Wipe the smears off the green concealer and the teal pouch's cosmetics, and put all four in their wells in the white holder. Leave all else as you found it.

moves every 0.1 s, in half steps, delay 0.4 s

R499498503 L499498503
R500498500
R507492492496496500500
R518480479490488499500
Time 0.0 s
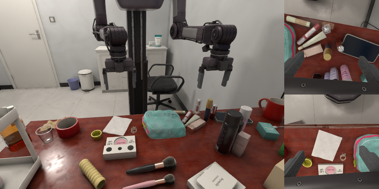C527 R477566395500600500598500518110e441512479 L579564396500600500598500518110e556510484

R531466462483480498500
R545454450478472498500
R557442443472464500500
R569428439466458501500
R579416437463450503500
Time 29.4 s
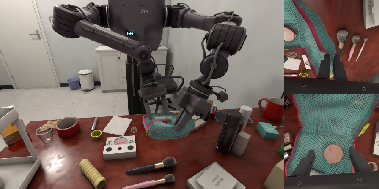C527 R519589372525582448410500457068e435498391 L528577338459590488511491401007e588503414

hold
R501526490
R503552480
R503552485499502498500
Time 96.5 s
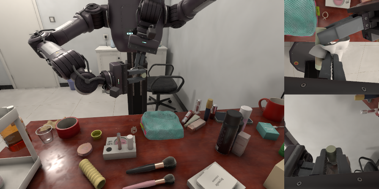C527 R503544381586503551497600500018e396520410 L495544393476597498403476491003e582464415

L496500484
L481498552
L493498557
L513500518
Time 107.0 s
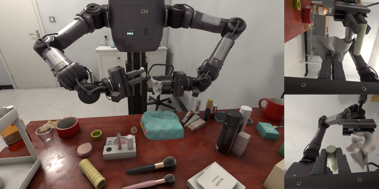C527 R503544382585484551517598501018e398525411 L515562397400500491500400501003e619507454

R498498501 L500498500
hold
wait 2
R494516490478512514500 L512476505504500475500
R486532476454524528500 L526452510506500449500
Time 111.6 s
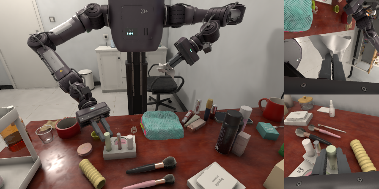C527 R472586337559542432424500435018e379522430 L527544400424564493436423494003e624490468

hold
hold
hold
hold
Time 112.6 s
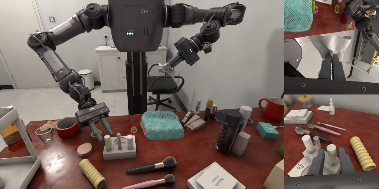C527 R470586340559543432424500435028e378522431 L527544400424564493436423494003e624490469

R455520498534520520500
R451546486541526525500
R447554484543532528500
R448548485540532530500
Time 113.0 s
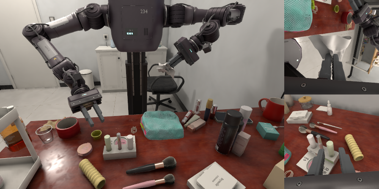C527 R461577347555549432422502438028e370512438 L527544400424564493436423494003e624490468

R468528493523520521500
hold
R498500505501502502500
hold
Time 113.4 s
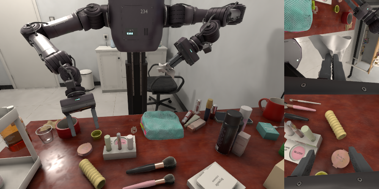C527 R450587344530576443410502456068e372511433 L527544400424564493436423494003e624490468

hold
hold
hold
hold
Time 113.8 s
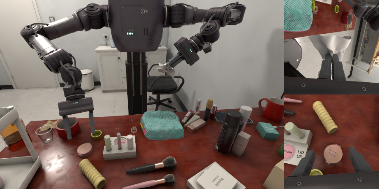C527 R448589344521582446407499462068e376513428 L527544400424564493436423494003e624490469

R501500502
hold
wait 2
R501526490
R504552482502498499500
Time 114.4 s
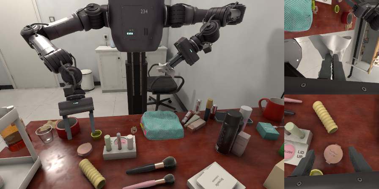C527 R448589344521582446407499462068e376513428 L527544400424564493436423494003e624490468

R504554486
R501540493
R500532500e509508492
R499526503
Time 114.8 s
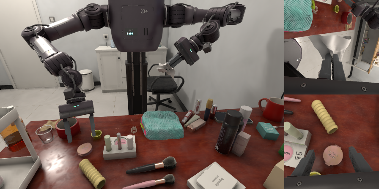C527 R448594342522582447408500462068e377514428 L527544400424564493436423494003e624490468

R501512502 L499500503
R499504503
hold
R499498503500500500460
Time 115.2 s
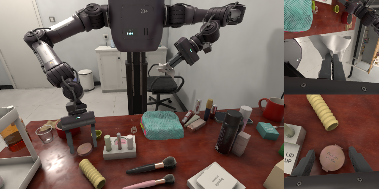C527 R449602340522582448408500461068e380518425 L527544400424564493436423494003e624490469

R501498502500500500460
R501498502500500500460
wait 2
R498498501499500498460
R498498501499500498490
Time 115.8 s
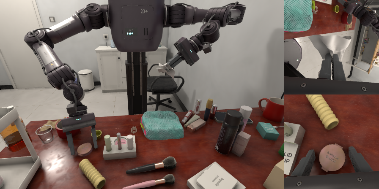C527 R449604340522582448408500461068e380519425 L527544400424564493436423494003e624490468

R499500503500500500490
R501500502500500500490
hold
hold
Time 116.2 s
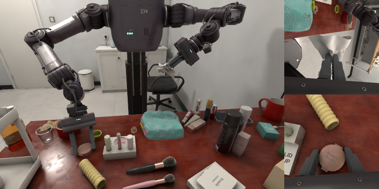C527 R449604340523582447408501461051e380519425 L527544400424564493436423494003e624490468

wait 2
R501460502
R502422503
R506414510501496502500
R519422521502490503500
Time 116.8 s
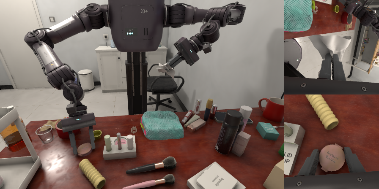C527 R449604340522582447408501462051e380519425 L527544400424564493436423494003e624490468

R541436541504482503500
R563450559505472504500
R573460569505464504500
R579462575504462503500
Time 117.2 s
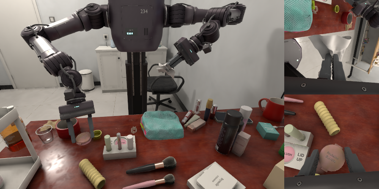C527 R450589342523582448409500459051e378514426 L527544400424564493436423494003e624490468

R579464580503462501500
R578462578503460501500
R578462578502460499500
R580464577501462497500e527496466 L493500499498502501500
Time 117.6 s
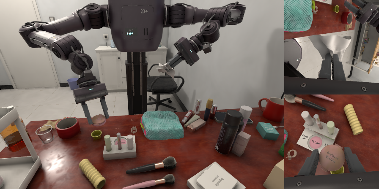C527 R464579355532585457420499440051e378511424 L527544400424564493436423494003e624490468

R581464579500462496500 L464508488493520504500
R579462580500460496500 L432518474489538509500
R577462576497460495500 L417522466486544512500e463492372
R570464568496464493500e540504469 L421520469486542512500e456496385
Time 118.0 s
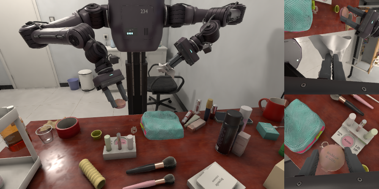C527 R482570372543585469442500419051e382511419 L527544400424564493436423494003e624490468

R542478545497478495500 L450510484491526508500
R512492521
R501494506
hold
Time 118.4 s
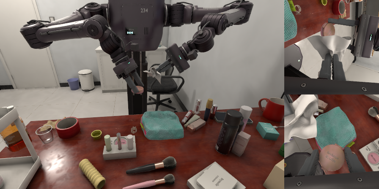C527 R500562388553583482469500405051e389511411 L513548394419558510444419518003e619489449

hold
hold
R499500498 L499500498
R497500499 L499500498
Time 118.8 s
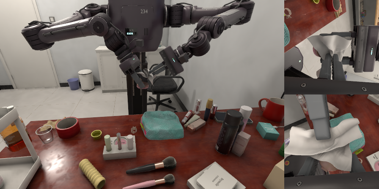C527 R504560393555582485475499403051e393512409 L509548393419557514447419524003e615489441

L498500501
R498498501
hold
hold
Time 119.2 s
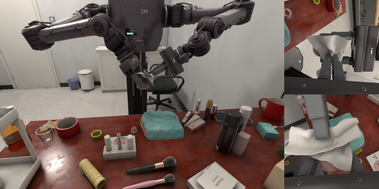C527 R504561392555582485475499403051e393512409 L509549393419557514447419524003e615489441

L488522507
L476542511
L482538508498500501500
L487522505
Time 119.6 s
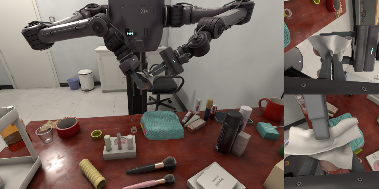C527 R504561392555582485475499403051e392512409 L509549393419557514447419524003e615489440

L458510512
L436502517
L483500507
L540500494
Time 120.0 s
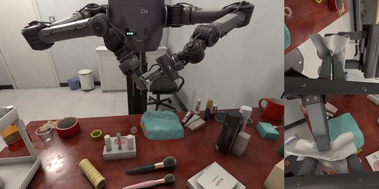C527 R504561392555582485475499403051e392512409 L505556394419557514447419524003e614492438

L512500500e502494499
L458500512e482502469
L488500502e495500487
L538500490e513492515
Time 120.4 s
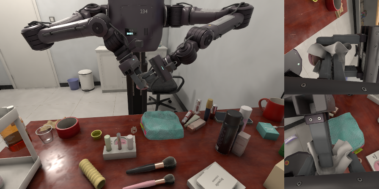C527 R503561392555582485475500403051e392512409 L500557395419557514447419525003e611493434

L508500498
L458500512
L488500502
L537500488
